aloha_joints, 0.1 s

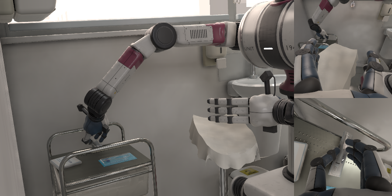R joints 117 7 7 51 121 62 1, 724 -427 735, -3 -66 -75, -86 -37 35, 14, tips 0 -17 144, 23 15 145, 0 15 145, -23 18 147. L joints 120 63 42 129 39 -32 -69, 446 70 899, 9 -99 -7, -99 -8 -6, 126, tips 0 76 145, 23 -74 147, 0 -74 147, -23 -74 147. Torso joints 109. Camera 998 716 1092, -41 -90 -18, -90 42 -8
[2.102, 1.097, 0.725, 2.244, 0.675, -0.554, -1.209, 1.00, 0.000, 0.076, 0.145, 0.023, -0.074, 0.147, 0.000, -0.074, 0.147, -0.023, -0.074, 0.147, 2.050, 0.114, 0.122, 0.894, 2.114, 1.076, 0.021, 0.11, 0.000, -0.017, 0.144, 0.023, 0.015, 0.145, 0.000, 0.015, 0.145, -0.023, 0.018, 0.147, 0.109]

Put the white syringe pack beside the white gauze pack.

[2.103, 1.097, 0.725, 2.245, 0.675, -0.553, -1.209, 1.00, 0.000, 0.076, 0.145, 0.023, -0.074, 0.147, 0.000, -0.074, 0.147, -0.023, -0.074, 0.147, 2.054, 0.114, 0.123, 0.897, 2.114, 1.078, 0.020, 0.08, 0.000, -0.014, 0.143, 0.023, 0.014, 0.145, 0.000, 0.014, 0.145, -0.023, 0.013, 0.145, 0.109]
